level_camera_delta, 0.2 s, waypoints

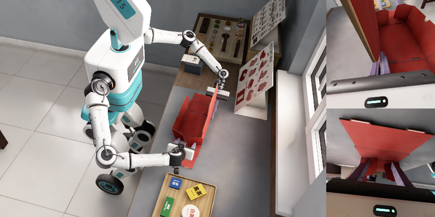R 141 1266 919, 28 58 77, -94 0 34, 76. L 292 1277 1112, -29 59 -76, -94 -1 35, 3. Base. Camera 1298, 1 74 68, 100 -2 0

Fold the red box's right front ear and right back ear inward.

R511500530501500500512 L499508501501500500497
